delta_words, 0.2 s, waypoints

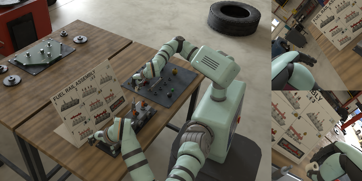R 34 983 1148, 1 100 1, -66 0 75, 12, tips 12 26 104, 21 52 105, 5 51 105. L -103 897 684, 0 100 0, 87 0 -49, 81, tips 13 10 103, 18 -89 104, 3 -89 105. Base. Camera 1170, 2 66 75, 100 -3 0

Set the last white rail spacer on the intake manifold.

R left 16 down 10 near 30 ccw 4 close 12t501510497i498495499m500495498 L right 0 tipaway 0 B500500500
